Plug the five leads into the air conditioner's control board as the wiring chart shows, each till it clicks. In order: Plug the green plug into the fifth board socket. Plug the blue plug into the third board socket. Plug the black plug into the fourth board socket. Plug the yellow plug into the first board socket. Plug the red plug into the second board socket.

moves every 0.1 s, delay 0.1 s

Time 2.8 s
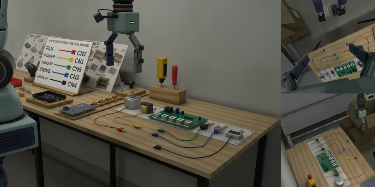C517 R488555508499600500436500577138e411458476

hold
B501498500
B505491500
B509483500
B513476500
B515472500
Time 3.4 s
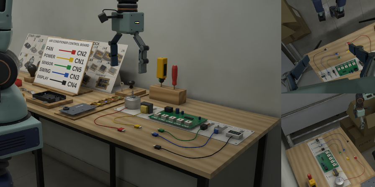C517 R493555506499600500436500577138e414458474

B516471500
B515471500
B513475500
B510481500
B506489500
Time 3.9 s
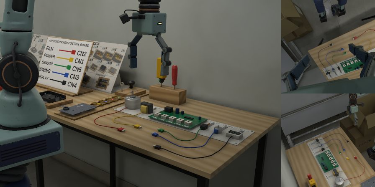C517 R509556499499600500436500577138e431458468

hold
hold
R501499510500504503460 B500500500
R505498519500509507460
R508501523501513510460
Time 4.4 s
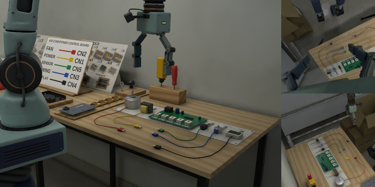C517 R511555501496600500440498580132e436459467

R507503524501516512460
R507506525501518514460
R508509527501519515460
R508512528502520515460
R508515529502520515462
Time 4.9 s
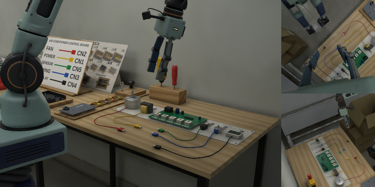C517 R515558515472596506471486595063e457465475

R508518529501520515500
R508521529501520515500
R507523528502520515500
R507526527502520515500
R507529525502520515500
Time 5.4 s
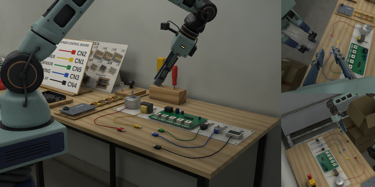C517 R519569531450584522514482597032e477478482

R506531524502521514500
R506533521501521514500
R505536519501520514500
R504539517502520514500
R503540514502520514500
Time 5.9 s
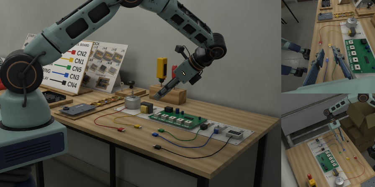C517 R522587544441567544553491584032e492494484

R503541510501516511500
R502541507501511507500
R501535504501507503500
R501526501
R500512501
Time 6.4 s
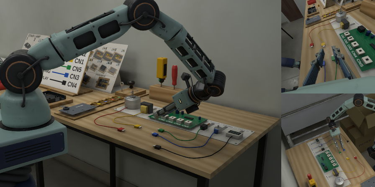C517 R523607548442557558571500570032e502509483

R500504501
hold
hold
R502506500500499500495
R504512500
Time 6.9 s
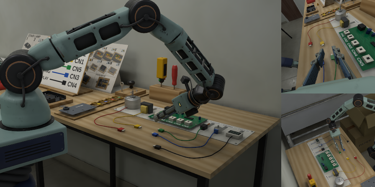C517 R523610548443557559571500570032e502511484

R505514501
R504513501500499500500
R503513500
R502513500
R501511500
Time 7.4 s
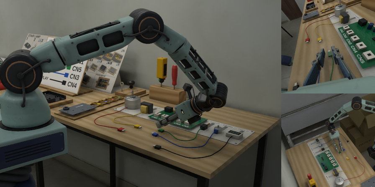C517 R525618549441557557570500572027e505518485

R501510500
R501507500
R500504500
R500502500
hold
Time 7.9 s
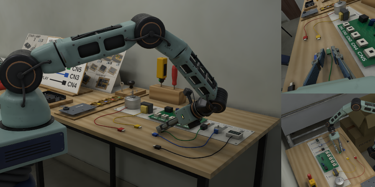C517 R526622549442557558570500571027e506522485

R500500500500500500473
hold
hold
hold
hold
